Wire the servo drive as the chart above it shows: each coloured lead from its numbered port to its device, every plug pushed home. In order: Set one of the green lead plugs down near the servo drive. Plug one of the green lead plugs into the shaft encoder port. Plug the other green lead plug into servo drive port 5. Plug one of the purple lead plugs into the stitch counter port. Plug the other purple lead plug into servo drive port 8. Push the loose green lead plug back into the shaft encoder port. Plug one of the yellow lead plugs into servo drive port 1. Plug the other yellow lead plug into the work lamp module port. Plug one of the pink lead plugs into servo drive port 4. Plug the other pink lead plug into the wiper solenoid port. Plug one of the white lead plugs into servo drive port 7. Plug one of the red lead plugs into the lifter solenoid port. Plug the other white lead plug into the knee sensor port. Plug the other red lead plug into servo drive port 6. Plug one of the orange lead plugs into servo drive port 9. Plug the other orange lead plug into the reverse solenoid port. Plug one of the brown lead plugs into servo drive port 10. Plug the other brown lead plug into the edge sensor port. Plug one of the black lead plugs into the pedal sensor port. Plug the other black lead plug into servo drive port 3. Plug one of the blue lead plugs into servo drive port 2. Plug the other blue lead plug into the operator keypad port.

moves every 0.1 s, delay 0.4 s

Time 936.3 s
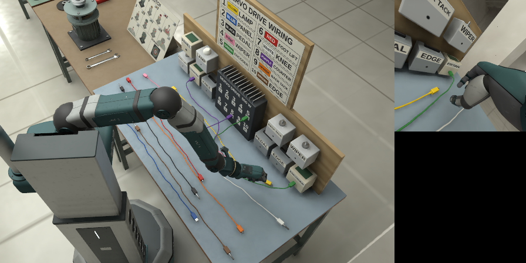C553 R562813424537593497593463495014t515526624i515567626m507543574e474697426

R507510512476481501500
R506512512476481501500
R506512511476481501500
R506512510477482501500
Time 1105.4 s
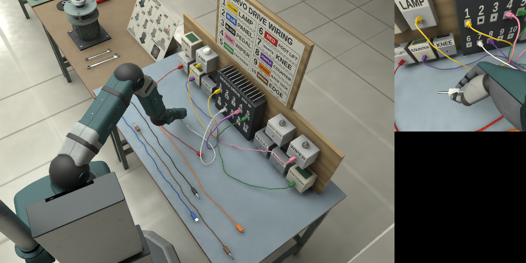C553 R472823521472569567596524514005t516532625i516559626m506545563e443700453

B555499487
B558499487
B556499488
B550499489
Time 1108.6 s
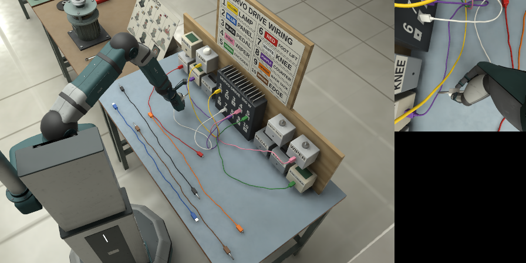C553 R483825541520556580515579441004t515532625i517559626m506545563e438697484

R504499501t501513496i501488496
Rt501509498i500492498
hold
R500500500
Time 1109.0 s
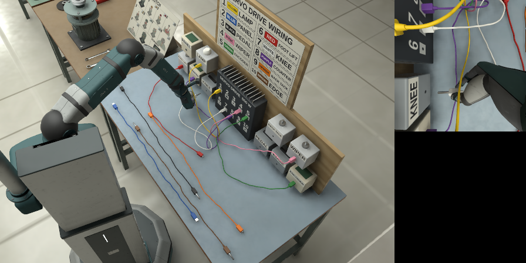C553 R495825545525558578506579439004t515532625i517559626m506545563e441702484

Ri501490497
hold
R500500500
hold
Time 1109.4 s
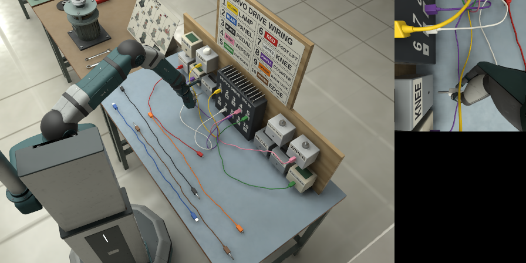C553 R495825545525557578506579440005t516532625i516560626m506545563e441702484

hold
R503500502502501499500
R505500504503502498500
R507500506503501498500
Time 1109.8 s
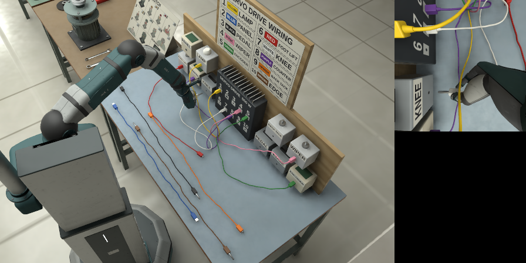C553 R495825545525557578506579440005t516532625i516559626m506545563e441702484

R507500506502501499500
R507500505
R507499505
R506499504
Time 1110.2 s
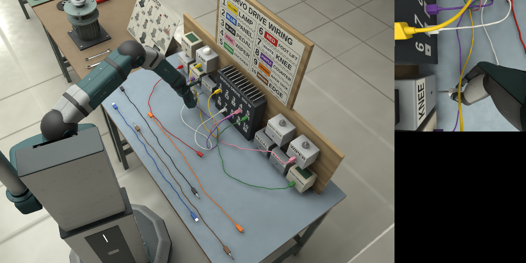C553 R497825546528554579507581442005t516532625i516559626m506545563e441703484

R504500503
R503500502
hold
hold
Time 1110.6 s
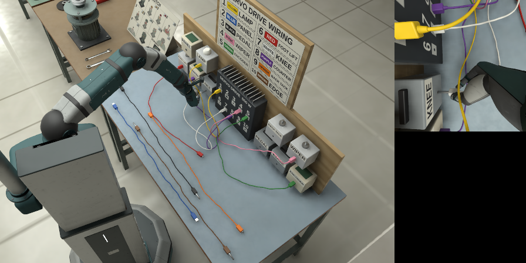C553 R501825549529554579507582442005t516532625i516559626m506545563e442705484

hold
R502500501
R504500503
R504500503
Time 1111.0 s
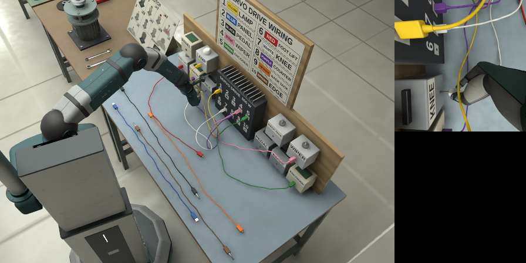C553 R501825549529554579507582442005t516532625i516559626m506545563e442706484

R503499502500500500500
R503499502t501511497i502489497m500500501
Rt501512496i502487496
Rt501510497i502489496m500500499
Rt502512497i502487496m500500499
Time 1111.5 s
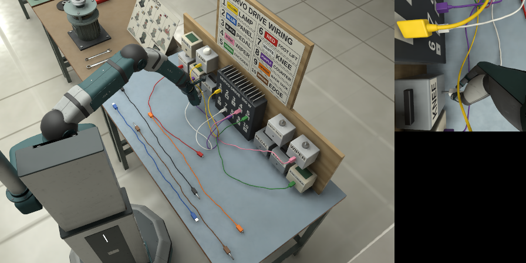C553 R502825550529554579507581442005t515532625i516559626m506545563e442707484

Rt502516495i503484494
Rt503524491i504476490m500500501
Rt505531487i506469485
Rt505532486i506468484
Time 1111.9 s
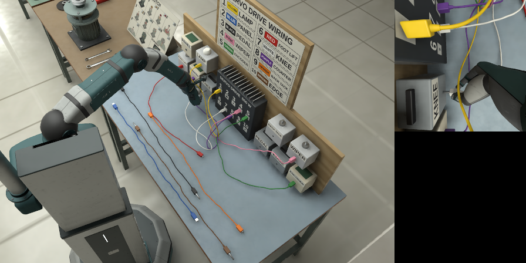C553 R503825550529554579507581442004t514533625i516559626m507545563e442707484

R501499501500501500500
R502500502500501501500m500500499
R503500503
R505500504500501501500
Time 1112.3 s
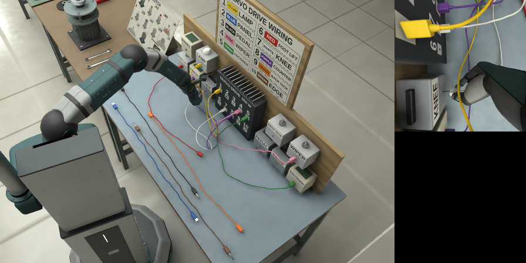C553 R503825550529554579507581442003t513534624i516559626m507545563e442707484

R506500504
R505500504499501501500
R505499504
R506499505
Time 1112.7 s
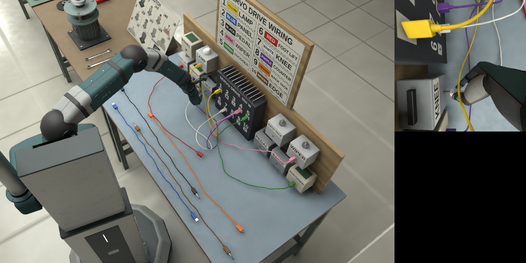C553 R504825551529554579505581442002t513534624i516559626m507545563e443708484

R507500506
R508500506500501500500
R508499507
R509500508
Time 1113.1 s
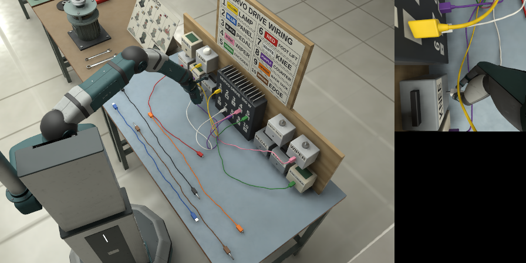C553 R505825552529555578504581441002t512535624i516559626m507545563e443710485

R509500508
R508500507
R507500507
R506500506
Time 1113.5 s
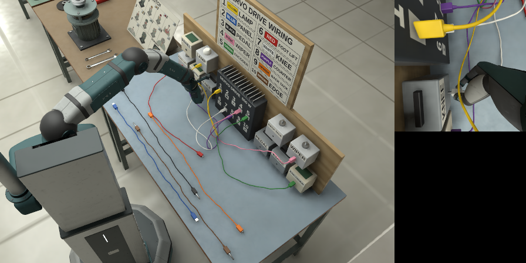C553 R507825553529556578503581441001t509536624i516559626m507545563e443711485

hold
hold
R502500502t509526489i506470486m500500501
R499500500t508513496i503485494m500500502
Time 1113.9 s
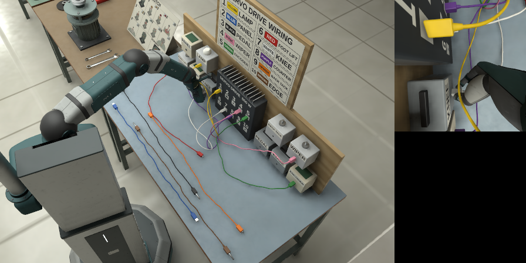C553 R508825554529556577503581441001t509536623i516559626m507545563e444713485

R499500500t506497500i500502498m500499506
R498499499t505491501i499508500m500498510
R495496492t505490501i499508500
R490492484t503491501i499507500
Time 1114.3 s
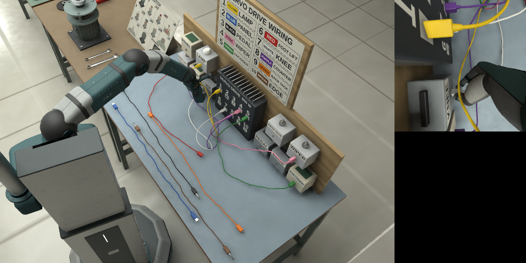C553 R507825553530555578503581441002t511535624i516560626m507545564e443712485

R486488479t501497500i500502500m499500502
R483486476500498499500t499500500
R477485474499492496500i500499500
R471484473497485493500
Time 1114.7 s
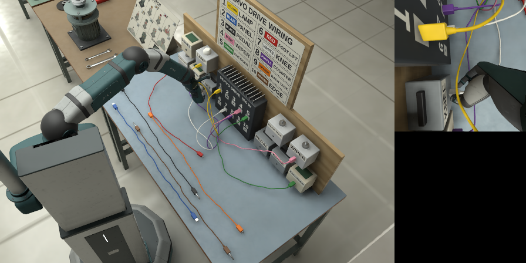C553 R504822549530555578503581441016t516525625i515568625m507543573e443707484

R466483471496479491500t500501500
R467483471495476489500
R476485470493472487500
R487487471491469485500
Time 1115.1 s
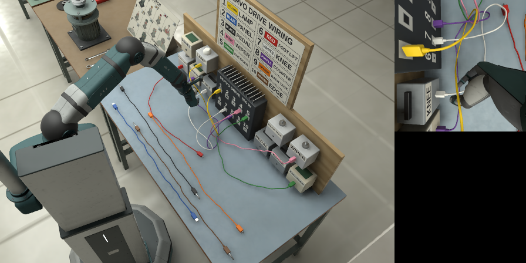C553 R495816539524555580515579441015t515525625i515568626m506543574e440692480

R496489471489468484500
R502490472487468483500
R504491472486467482500
R503491473485467482500
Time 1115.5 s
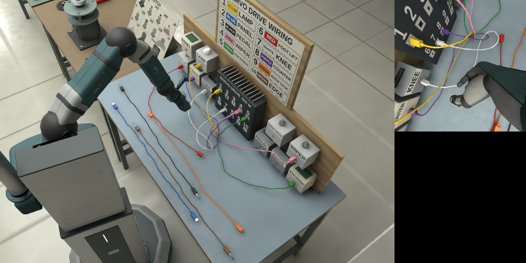C553 R484810526502561579553567447014t515526625i515568626m506543574e437680473

R502491473485468482500
R502491474484469482500
R502491474483469483500
R502492474482469483500
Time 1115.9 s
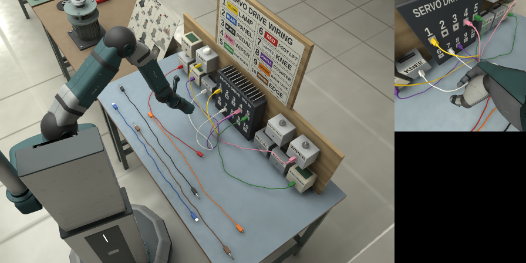C553 R484806511484580558590535476014t515526625i515568626m506543574e439674466

R503494475482469482500
R502498476481470482500
R504501476481470482500
R506505477481471481500
